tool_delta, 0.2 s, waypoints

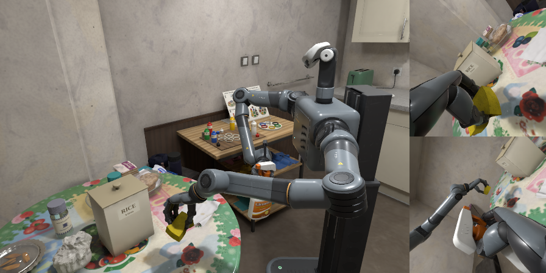R 237 573 947, 40 -6 -92, -90 17 -40, 11, tips 18 38 121, 26 76 123, 6 54 120, -15 71 120. L -120 603 738, -24 96 -15, 82 12 -56, 31, tips 17 -16 124, 25 -63 125, 6 -62 125, -14 -61 122. Base. Camera 762, -2 37 93, 100 5 0

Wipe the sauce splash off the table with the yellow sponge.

R501499497500500500489t503522491i499483497m500500500r501495499 L509552582499499535484t500491499i500504500m500503499r500501500 B500500500
